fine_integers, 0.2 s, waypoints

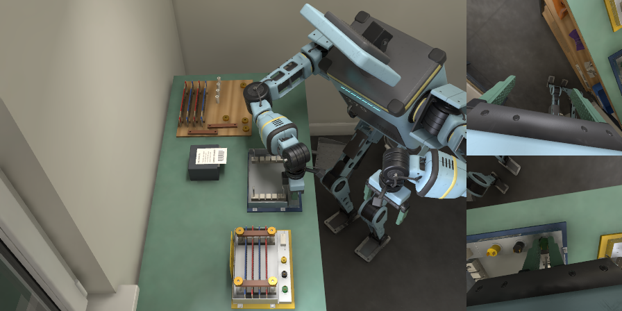R 501 17 40, 1 0 -100, 61 80 0, 17. L 428 316 202, -1 0 -100, 0 -100 0, 110. Base. Camera 1242 714 1445, -38 -53 -76, -76 64 -7
50099,1656,4048,9999,29683,-7,1651,42751,31633,20181,31373,17,-85,11000,0,0,0

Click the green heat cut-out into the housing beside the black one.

50156,1574,2553,10002,29704,-12,0,42945,31665,20153,31365,18,-102,11000,4,13,1
